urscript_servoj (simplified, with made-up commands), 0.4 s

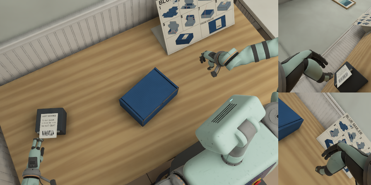R joints 110 91 -109 135 70 -64 101, 459 -261 127, 0 0 -100, 100 0 0, 32, tips 13 17 104, 18 62 105, 3 62 105. L joints -1 81 5 75 -23 52 72, 509 543 158, 62 -34 -70, -62 34 -71, 26, tips 13 -20 104, 17 -59 105, 3 -58 105. Torso joints 197. Base. Camera 46 342 1323, 35 -20 -91, -53 -85 -2
right: servoj([1.9223, 1.5883, -1.9064, 2.3622, 1.2132, -1.1177, 1.7571])
right: rq_move(153)
right: set_thumb([0.013, 0.017, 0.104])
right: set_index([0.018, 0.062, 0.105])
right: set_middle([0.003, 0.062, 0.105])
left: servoj([-0.0228, 1.4205, 0.0942, 1.3037, -0.3977, 0.9150, 1.2546])
left: rq_move(173)
left: set_thumb([0.013, -0.020, 0.104])
left: set_index([0.017, -0.059, 0.105])
left: set_middle([0.003, -0.058, 0.105])
set_torso([0.197])
set_base([0.000, 0.000, 0.0000])

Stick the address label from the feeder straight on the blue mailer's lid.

right: servoj([1.9214, 1.5891, -1.9067, 2.3607, 1.2124, -1.1152, 1.7547])
right: rq_move(152)
right: set_thumb([0.013, 0.017, 0.105])
right: set_index([0.018, 0.061, 0.105])
left: servoj([0.1912, 1.1177, 0.0121, 1.0773, -0.4502, 1.1073, 0.9524])
left: rq_move(171)
left: set_middle([0.003, -0.059, 0.105])
set_base([0.000, 0.000, -0.0001])
